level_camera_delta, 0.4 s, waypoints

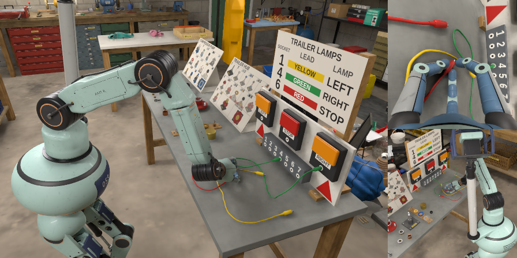R 160 707 886, 47 56 68, 87 -42 -26, 15, tips 0 -15 147, 14 7 147, -14 8 147. Base. Camera 1545, 0 50 87, 100 -1 0

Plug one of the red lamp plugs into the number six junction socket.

R502502503500500500485t500503498i495498497m505497497 B500500500
